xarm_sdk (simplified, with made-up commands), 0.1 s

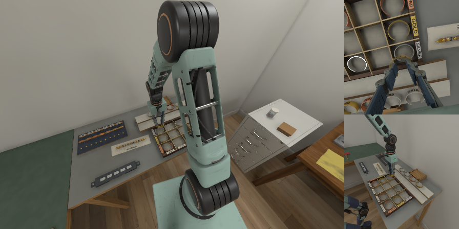R 464 73 77, -1 0 -100, -22 98 0, 34. Camera -5 114 683, 64 -17 -75, -26 -96 0
arm.set_servo_cartesian([464.1, 73.0, 77.3, -179.9, -0.4, -167.3])
arm.set_gripper_position(207)

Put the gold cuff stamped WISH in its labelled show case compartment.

arm.set_servo_cartesian([430.2, 36.7, 74.2, -179.8, -0.7, -168.4])
arm.set_gripper_position(205)
